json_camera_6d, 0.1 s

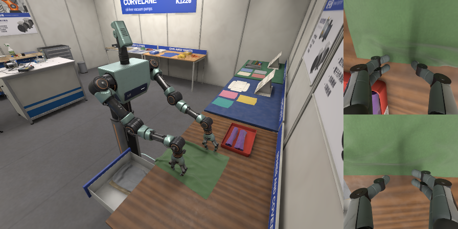R 39 366 1001, 2 84 54, 83 29 -49, 46, tips 0 -32 146, 12 31 146, -12 31 146. L 308 269 1209, 23 89 40, -80 -7 60, 45, tips 0 31 145, 12 -31 147, -12 -31 146. Base. Camera 1716, -2 -84 -55
{"right": {"position": [0.039, 0.366, 1.001], "rotation": [0.565, -0.454, 0.689, 0.825, 0.288, -0.486], "gripper": 0.046, "thumb": [0.000, -0.032, 0.146], "index": [0.012, 0.031, 0.146], "middle": [-0.012, 0.031, 0.146]}, "left": {"position": [0.308, 0.269, 1.209], "rotation": [-0.557, 0.458, -0.693, -0.798, -0.066, 0.599], "gripper": 0.045, "thumb": [0.000, 0.031, 0.145], "index": [0.012, -0.031, 0.147], "middle": [-0.012, -0.031, 0.146]}, "base": [0.000, 0.000, 0.000]}

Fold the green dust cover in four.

{"right": {"position": [0.039, 0.366, 1.001], "rotation": [0.565, -0.454, 0.689, 0.825, 0.289, -0.485], "gripper": 0.047, "thumb": [0.000, -0.033, 0.146], "index": [0.012, 0.031, 0.146], "middle": [-0.012, 0.031, 0.146]}, "left": {"position": [0.311, 0.267, 1.217], "rotation": [-0.564, 0.459, -0.686, -0.789, -0.056, 0.612], "gripper": 0.048, "thumb": [0.000, 0.034, 0.146], "index": [0.012, -0.032, 0.147], "middle": [-0.012, -0.031, 0.146]}, "base": [0.000, 0.000, 0.000]}
